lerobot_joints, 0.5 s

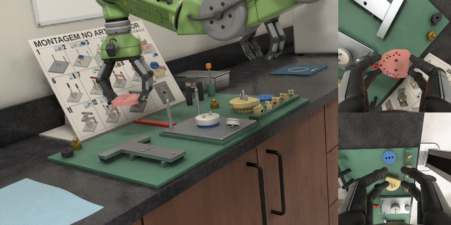R joints -11 -26 90 51 117 151 -53, 461 -121 141, 0 0 -100, -100 -2 0, 27, tips 18 -21 147, 18 21 147, -18 22 146, -18 -21 147. L joints 6 22 38 53 123 144 -31, 605 257 111, 1 0 -100, 84 54 1, 59, tips 18 39 146, 18 -37 147, -18 -37 147, -18 39 146. Torso joints 809. Base. Camera -199 929 327, 68 -68 -25, -72 -68 -13
{"right_j1.pos": -11.2, "right_j2.pos": -26.2, "right_j3.pos": 89.5, "right_j4.pos": 50.8, "right_j5.pos": 117.3, "right_j6.pos": 151.4, "right_j7.pos": -53.0, "right_grip.pos": 21, "right_thumb_x.pos": 18.1, "right_thumb_y.pos": -21.5, "right_thumb_z.pos": 146.8, "right_index_x.pos": 18.4, "right_index_y.pos": 21.3, "right_index_z.pos": 146.6, "right_middle_x.pos": -18.4, "right_middle_y.pos": 21.7, "right_middle_z.pos": 146.4, "right_ring_x.pos": -18.4, "right_ring_y.pos": -21.3, "right_ring_z.pos": 146.8, "left_j1.pos": 6.4, "left_j2.pos": 21.7, "left_j3.pos": 37.7, "left_j4.pos": 52.5, "left_j5.pos": 123.0, "left_j6.pos": 144.0, "left_j7.pos": -30.9, "left_grip.pos": 47, "left_thumb_x.pos": 18.4, "left_thumb_y.pos": 38.5, "left_thumb_z.pos": 146.4, "left_index_x.pos": 18.4, "left_index_y.pos": -36.6, "left_index_z.pos": 146.6, "left_middle_x.pos": -18.4, "left_middle_y.pos": -36.8, "left_middle_z.pos": 146.6, "left_ring_x.pos": -18.4, "left_ring_y.pos": 38.5, "left_ring_z.pos": 146.3, "t1.pos": 809.3, "forward.pos": 0.0, "left.pos": 0.0, "turn_left.pos": 0.0}

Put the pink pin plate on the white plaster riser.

{"right_j1.pos": -11.2, "right_j2.pos": -26.1, "right_j3.pos": 89.4, "right_j4.pos": 50.8, "right_j5.pos": 117.3, "right_j6.pos": 151.3, "right_j7.pos": -52.9, "right_grip.pos": 21, "right_thumb_x.pos": 18.1, "right_thumb_y.pos": -21.6, "right_thumb_z.pos": 146.8, "right_index_x.pos": 18.4, "right_index_y.pos": 21.2, "right_index_z.pos": 147.2, "right_middle_x.pos": -18.4, "right_middle_y.pos": 21.9, "right_middle_z.pos": 147.2, "right_ring_x.pos": -18.4, "right_ring_y.pos": -21.3, "right_ring_z.pos": 147.2, "left_j1.pos": -0.2, "left_j2.pos": -5.9, "left_j3.pos": 73.9, "left_j4.pos": 49.3, "left_j5.pos": 107.0, "left_j6.pos": 162.7, "left_j7.pos": -57.9, "left_grip.pos": 35, "left_thumb_x.pos": 18.4, "left_thumb_y.pos": 24.7, "left_thumb_z.pos": 144.4, "left_index_x.pos": 18.4, "left_index_y.pos": -15.8, "left_index_z.pos": 142.6, "left_middle_x.pos": -18.4, "left_middle_y.pos": -16.1, "left_middle_z.pos": 142.6, "left_ring_x.pos": -18.4, "left_ring_y.pos": 17.7, "left_ring_z.pos": 142.4, "t1.pos": 809.3, "forward.pos": -0.1, "left.pos": 0.0, "turn_left.pos": 0.0}
